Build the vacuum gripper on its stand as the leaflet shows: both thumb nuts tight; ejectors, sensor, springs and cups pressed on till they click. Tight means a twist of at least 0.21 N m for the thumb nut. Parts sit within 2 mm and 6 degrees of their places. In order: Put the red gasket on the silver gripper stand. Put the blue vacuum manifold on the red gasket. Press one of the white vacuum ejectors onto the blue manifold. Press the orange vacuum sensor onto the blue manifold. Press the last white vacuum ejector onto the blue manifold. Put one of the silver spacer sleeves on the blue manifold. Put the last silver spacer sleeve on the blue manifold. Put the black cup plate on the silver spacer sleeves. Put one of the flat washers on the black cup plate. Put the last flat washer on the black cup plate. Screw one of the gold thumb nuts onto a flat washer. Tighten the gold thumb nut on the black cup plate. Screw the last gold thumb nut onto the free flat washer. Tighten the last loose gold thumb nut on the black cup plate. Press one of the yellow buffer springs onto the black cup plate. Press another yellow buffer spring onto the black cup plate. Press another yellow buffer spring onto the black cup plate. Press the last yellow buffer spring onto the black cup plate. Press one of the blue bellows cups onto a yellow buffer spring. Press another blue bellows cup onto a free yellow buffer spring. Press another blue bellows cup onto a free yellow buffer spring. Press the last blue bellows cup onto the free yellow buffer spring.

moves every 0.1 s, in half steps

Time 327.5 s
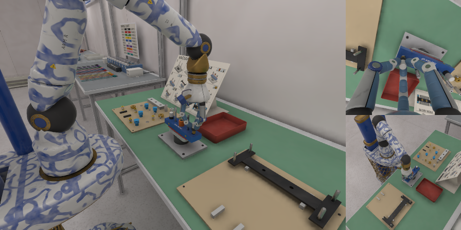C526 R514575388499600497457502590010t500486646i510507647m490506646e449473364

R500510500t499516491
R500510500t499516491
R500510500t498516491
R498512499t498515492
R500512500t498515492
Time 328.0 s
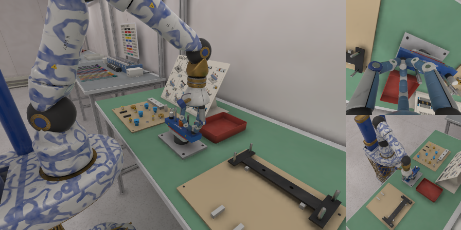C526 R514578388498600497457502590010t500486646i510507647m490506646e450473364

R500508500t498515492
Rt498515492
Rt498517491i478485484m518490489
Rt498519489i476484481m521488486
Rt498521488i473483479m523487484
Rt499511494i486491491m512493493
R502500501t500499500i500500501m500500501
Ri501500500m499500500
Rt500499500i501501500m499501500
Rt500499499i501501499m498501499
Rt500498500i502501500m498501500
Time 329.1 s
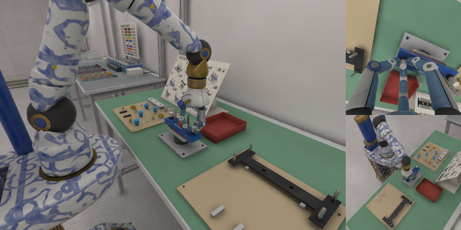C526 R514578388498600497457502590015t500483646i513508647m488507646e450474364

Rt500492500i508504499m492504500
Rt500494500m493504500
Rt500497500i505502500m495503500
R500494500
R500484500
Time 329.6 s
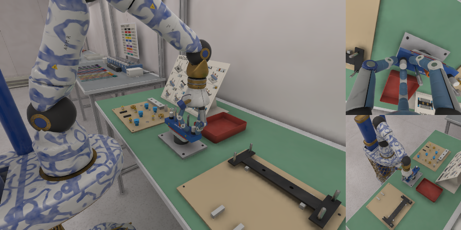C526 R514578388499600497457502590029t500477646i520512647m481511646e450473364

R500470500
R498444499
R495428511t500499500i501500500m498501500
R487430548500502500500
R479446586502504501500
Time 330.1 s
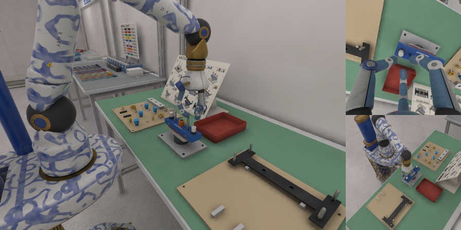C526 R513563392499600497457502590031t500477646i520512647m480512646e444471365

R473470609502504501500
R469490618502504501500
R468498620502506501500
R470502620502506501500e527514532
R470506620502504499500
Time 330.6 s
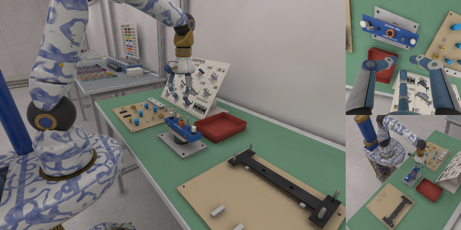C526 R504559423499600498462502592032t500476646i521512647m479512646e447473373

R470512620502504499500
R469522618502506499500
R470536612502506499500
R476558599502504499500
R480576582502504499500
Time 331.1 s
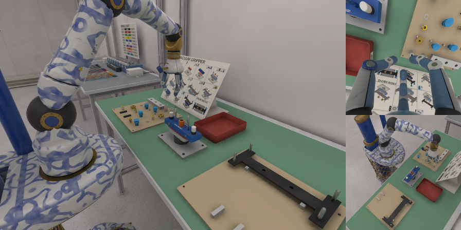C526 R496568454499600498466501594032t500476646i521512647m479512646e455481389

R486582552504504499500
R493574527
R497552510
R502532501
R501514496
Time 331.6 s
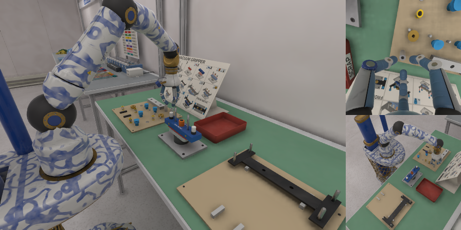C526 R494584462499600500468500595032t500476646i521512647m479512646e459488397

R501504498
hold
hold
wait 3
R500502500
R500508500
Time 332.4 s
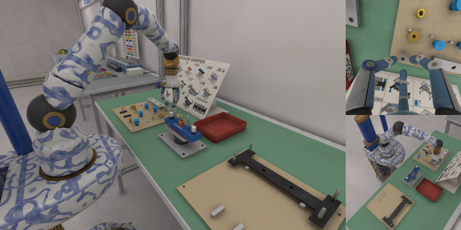C526 R494585462500600500468500595032t500476646i521512647m479512646e459488397

R502516501
R502524501
R500526500
R500524500
R500518500
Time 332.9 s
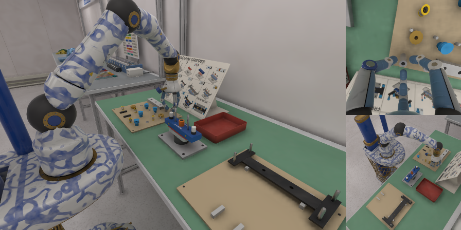C526 R494592462500600500468500595032t500476646i521512647m479512646e461490398

R500510500t500502500i497499500m502499500
R498504499t500504500i495497500m504498500
R500502500t500504500
Rt500504500i495497499m504498500
R500500500t500504500i495497499m504498500
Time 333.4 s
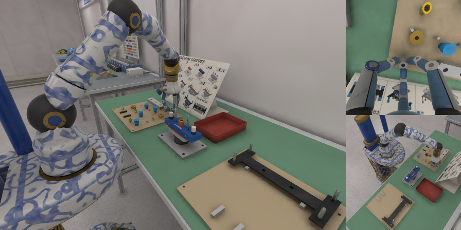C526 R494593462500600500468500595021t500482646i515509646m483510646e462491399

Rt500504500i495498500m504498500
Rt500505500i496498500m504498500
Rt500499500i501500500m504497500
Rm504497500
Rm504497500
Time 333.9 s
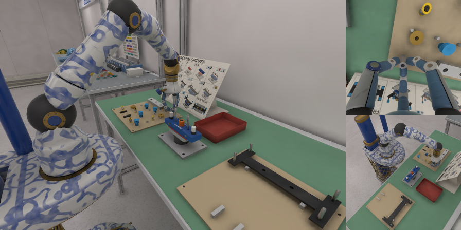C526 R494593462500600500468500595016t500482647i514508647m489507647e462491398

Rt500505499i495497498m503498498
R500494500t500509497i490495496m507496496
R500484500
R501466498t500509496i490494495m508495495
R499444498t500510496i489492494m510494494
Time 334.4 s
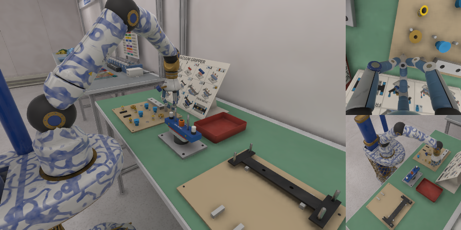C526 R494587462500600500468500595012t500484647i512508646m490506646e461489397

R500422494i490492494
R501402488t500510495i489492493m510493493
R502392478t500511494i487491492m512492492
R501392465t500513493i486490491m513492491
R504402445i485490490m513491491
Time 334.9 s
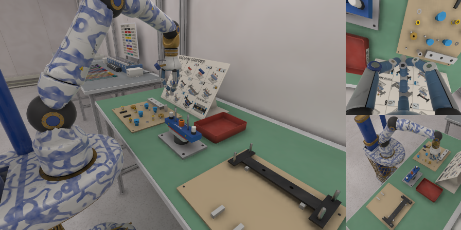C526 R494561456500600501468499595011t500484646i512507646m491506645e453480389

R506418423i485490491m513491492
R507442403m512491492
R509468390
R510488385
R510496385
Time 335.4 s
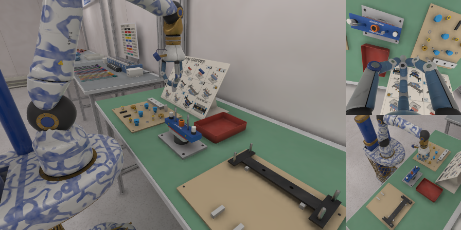C526 R497550428500600501468499595011t500484646i511507646m491506645e441471374

R509502395
R507506413
R506510438
R503514466
R502514486t500512495i488491493m510492494
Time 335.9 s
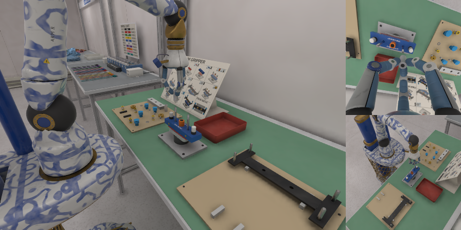C526 R499552411500600500468500595011t500484646i511507646m491506645e433468368

Rt500510495i491492494m507494495
hold
hold
R500500500
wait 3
R500502500
R500506500498500501500m507493496
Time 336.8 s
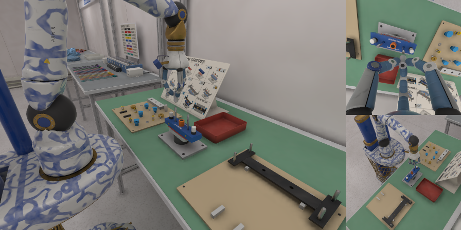C526 R499553411500600500468500595011t500484646i511507646m490506645e433468368

R499510502495500503500
R499512502495500503500
R499510502496500501500
R500510500496500501500
R500510500
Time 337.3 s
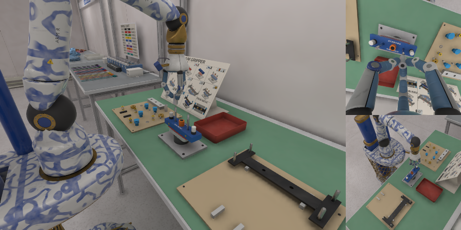C526 R499556411498600496468504595012t500484646i511507646m490506646e436469369

R500510500
R500510500498500499500
R500510500
R500510500
R500510500
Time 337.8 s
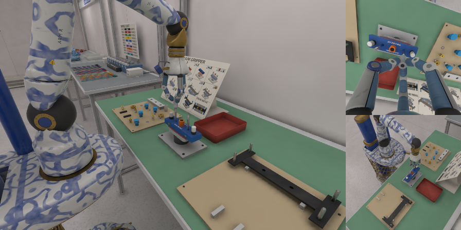C526 R499559411498600494468505594012t500484646i511507646m490506646e438469369

R500510500
R500510500
R500510500
R500510500
R500510500t499511495i492492495m507494496
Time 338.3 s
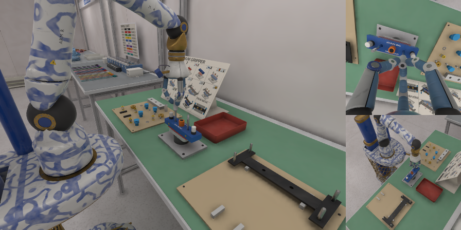C526 R499562411498600494468505594012t500484646i511507646m490506646e439469370

R500510500
R500510500
R500510500
R500510500
R500510500
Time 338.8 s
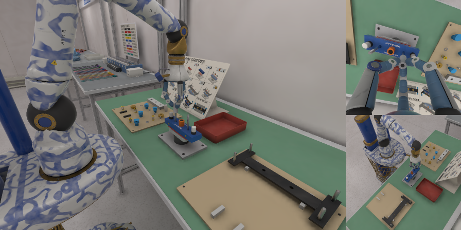C526 R499565411498600494468505594012t500484646i511507646m490506646e440470370

R500510500
R500510500
R500510500
R500510500
R501510498
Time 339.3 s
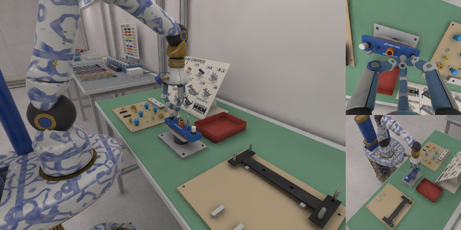C526 R499568411498600494468505594012t500484646i511507646m490506646e441470370

R501510498
R500510500
R500510500
R500510500
R500510500
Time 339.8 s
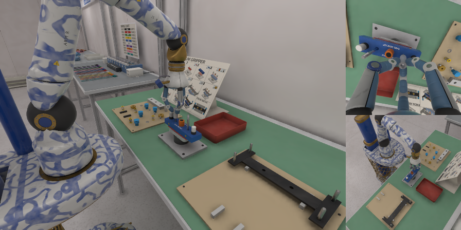C526 R499571411498600494468505594012t500484646i511507646m490506646e442471371

R500510500
R500510500
R502510501
R502510501
R500510500
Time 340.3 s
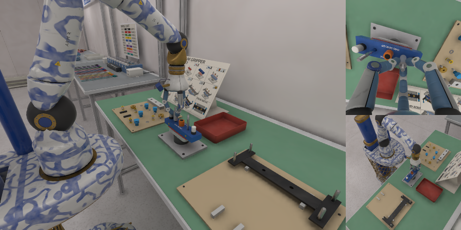C526 R499573411498600494467505594012t500484646i512507646m490506646e443471371

R500510500
R500508500
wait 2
Rt499509496i493494496m505495497
R501500498t500503499i497498499m502498499
Rt500499500i501500500m499500500
R502500501t500499500i501500500m499501500
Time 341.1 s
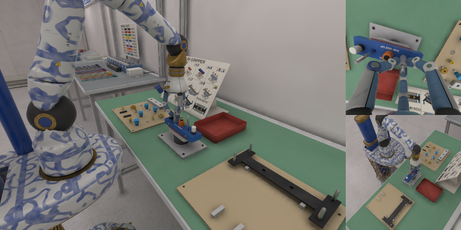C526 R499575411498600495468505594014t500483647i513508647m489507646e444471371

Rt500498500i502501500m498501500
R500500500t500498500i502501500m498501500
Rt500495499i505503499m494503500
Rt500496500i505503500m494504501
Rt500498500i504502500m494503500
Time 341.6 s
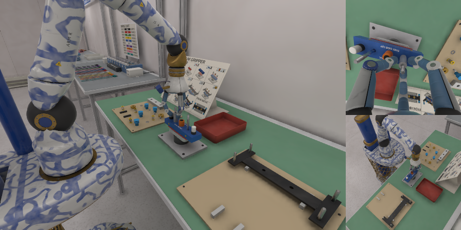C526 R499575411498600495468505594026t500478647i518511646m483510646e444471371

R500496500m497502500
R500486500m498501500
R500472500
R499448504
R497434518500502500500t500499500i502501500m498501500
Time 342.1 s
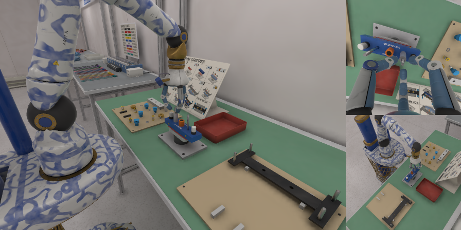C526 R499566412498600495468505595029t500477647i519511646m481511646e441470371

R489444555502512501500
R483466595502520501500
R479484619502524499500t500499500
R476496622502526499500
R476502620502526499500
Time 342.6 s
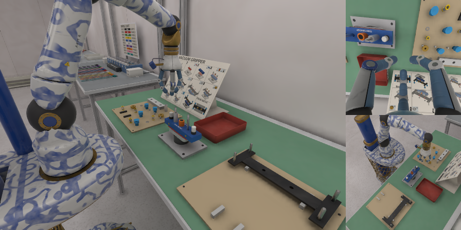C526 R493560439498600496487503599032t500476647i521512646m479512646e445473379

R478508622503526497500
R476520620503526497500
R478536614505526497500
R481558601505526497500
R484576583505524497500
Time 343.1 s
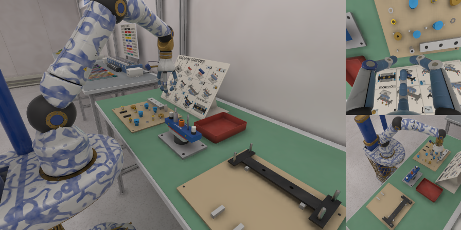C526 R487569469499600498512502599032t500476647i521512646m479512646e452484398

R489584555504518499500e522540543
R495578528502512499500e520530526
R500556508e511518513
R499534502
R500516500
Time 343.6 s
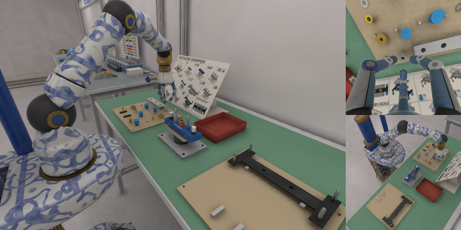C526 R485585475500600499519501598032t500476647i521512646m479512646e456491405

hold
hold
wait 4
R500506500
R500514500
R500526500
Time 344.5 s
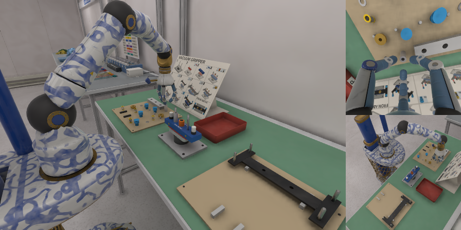C526 R486586475500600500519500598032t500476647i521512646m479512646e456492406

R500534500
R500528500
R500516500t500503500i498499500m502499500
R501508498t500505500i496498500m504498500
R500504500t500505500i496498500
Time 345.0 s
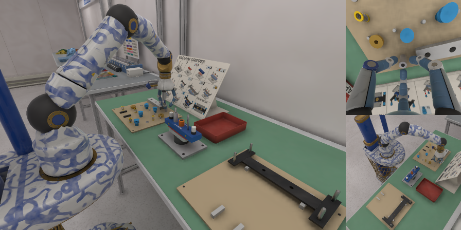C526 R486593475500600500519501598028t500479647i519511646m481511646e457494407

Rt500505500i496498500m504498500
Rt500505500i496497500m504498500
Rt500505500i496497500m504498500
Rt500505500i496497500m504498500
Rt500500499i496497500m504497500
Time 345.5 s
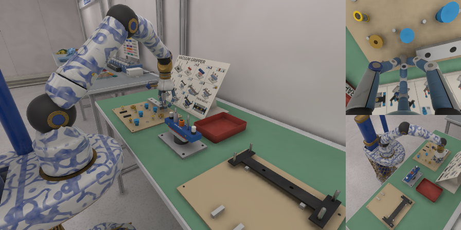C526 R486593475500600500519500598016t500485647i514508647m486508646e457494407

Rt500499499i500500499m504497500
Rt500504498i497498498m502499499
Rt500510496i490495495m507496495
Rt500512495i487493493m510495493
Rt500510496i487492493
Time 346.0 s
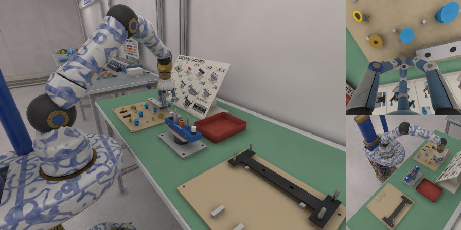C526 R486593475500600500519500598012t500487646i513508646m488507646e457494407

R500500500
Rm510495495
R500500500
hold
R500494500
R500484500
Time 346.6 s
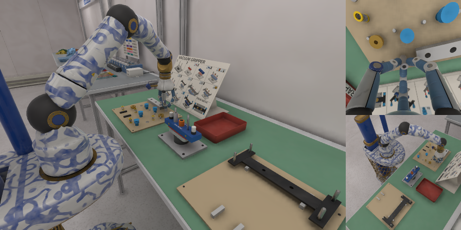C526 R486593475500600500519500598012t500487646i513508646m488507646e457494407

R501464498
R501442496
R503420490i488491493m511496495
R505402481
R510394463t500510495i487490492m512495493
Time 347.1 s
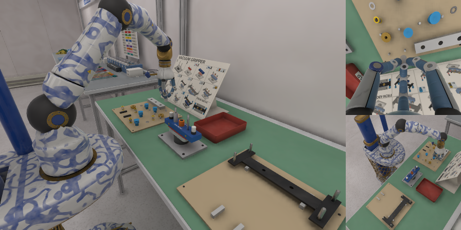C526 R486575472500600500519500598012t500487646i513508646m488507646e454487402

R514398446t500512495i485489491m514493493
R522412427t500513494i483488490m515493492
R526430412
R529448398
R529464390499500502500
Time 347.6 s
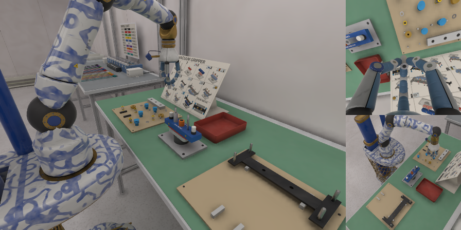C526 R492553452501600500519500598011t500488647i514507647m489507646e447476386

R530478386
R533490383
R533498383
R533500385
R533500385
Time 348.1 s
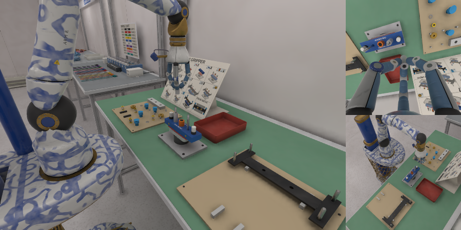C526 R502550421500600501519499598011t500488647i514507647m489507646e439470372

R532500387
R530502396
R525506414
R518510439
R509514465t500510495i485491491m512495494
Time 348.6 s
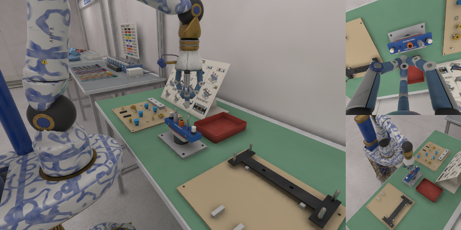C526 R509552396500600500519500598011t500488647i514507647m489507646e436468366

R504512486t501508496i487492493m509496495
R501506496i486492492
hold
Rt501509496
hold
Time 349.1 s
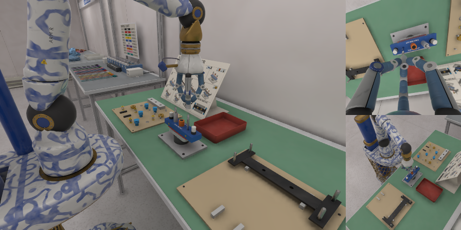C526 R510553394500600500519500598012t500487647i514508647m489507646e436469366

hold
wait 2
R501502498502500501500
R501506496
R501510496504500501500
R501510498504500501500
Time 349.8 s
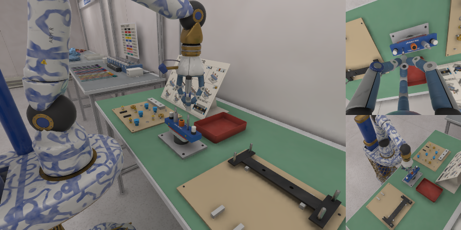C526 R510555393499600502519498598012t500487647i513508647m489507646e437469366

R501510498504500501500
R501510498
R501510498
R500510500
R500512500
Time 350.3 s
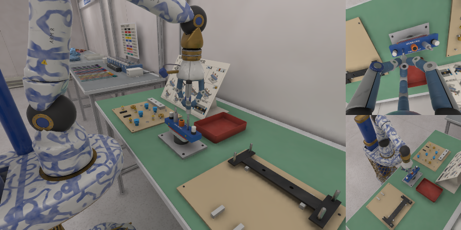C526 R510558393499600503519497598012t500487647i513508647m489507646e438469365

R500512500
R500510500
R500510500
R500510500t501508496i485491491
R500510500
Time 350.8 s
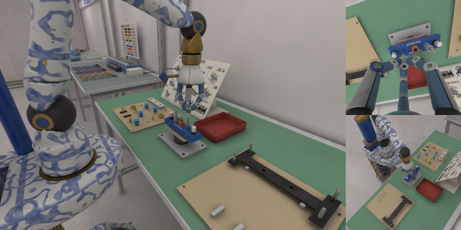C526 R510561393499600503519497598012t500487647i513508647m489507646e439469366

R500510500
R500510500
R500510500
R500512500
R501512498
